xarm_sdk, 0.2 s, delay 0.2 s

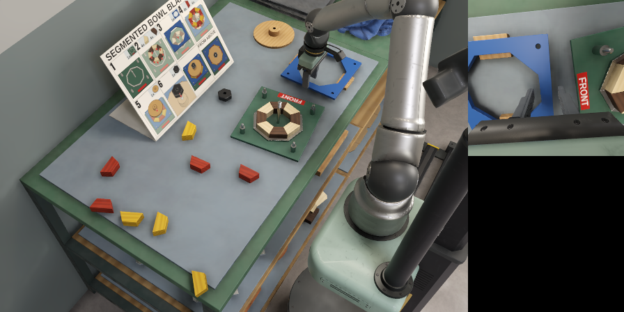R 419 -354 52, 0 0 -100, 1 100 0, 44. Camera -18 739 1162, 34 -50 -80, -84 -55 -1
arm.set_servo_cartesian([418.7, -353.6, 51.7, -179.8, 0.0, 179.5])
arm.set_gripper_position(338)

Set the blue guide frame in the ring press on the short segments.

arm.set_servo_cartesian([418.1, -353.1, 35.0, -179.8, -0.1, 179.5])
